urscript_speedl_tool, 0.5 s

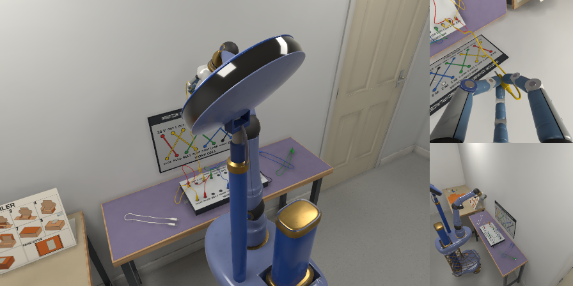R -125 495 1138, -64 71 30, -65 -70 30, 7, tips 0 -9 144, 12 4 146, -13 5 146. Base. Camera 1157, -3 57 82, 100 6 0

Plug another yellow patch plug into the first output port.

speedl(in_tool([0.000, 0.000, 0.000, 0.00, 0.00, 0.00]), a=5)
rq_move(255)
set_thumb([0.000, 0.000, 0.000])
set_index([0.000, 0.000, 0.000])
set_middle([0.000, 0.000, 0.000])
set_base([0.000, 0.007, -0.002])
